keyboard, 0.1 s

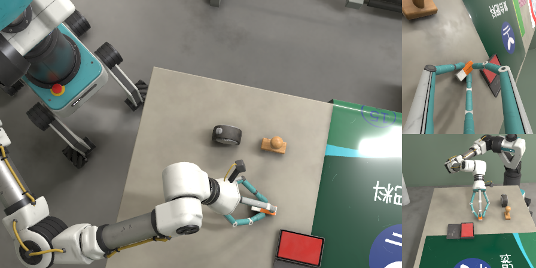R 168 1266 40, 69 71 -15, 16 -35 -92, 22, tips 0 -19 199, 13 8 198, -16 9 199. Camera 1292, 1 98 17, 100 -1 0

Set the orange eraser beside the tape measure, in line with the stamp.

> r6 x16
